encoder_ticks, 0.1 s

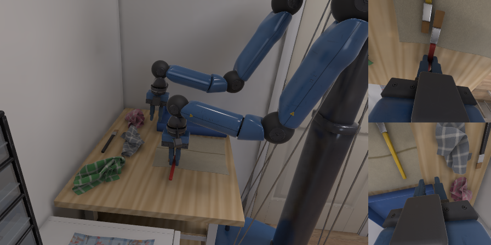R joints -6 21 84 -1 -100 -80, 573 -169 109, 7 -1 -100, 99 -7 7, 26. L joints -19 10 88 0 -98 -77, 479 77 51, 1 0 -100, -99 10 -1, 12. Torso joints 802. Base. Camera 480 828 583, -3 -90 -44, -100 0 6
1983,2283,3000,2039,908,1136,26,1828,2166,3047,2044,933,1176,12,802,0,0,2048

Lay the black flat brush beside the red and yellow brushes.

2001,2317,2965,2037,920,1118,26,1796,2178,3029,2045,940,1208,9,802,0,0,2048
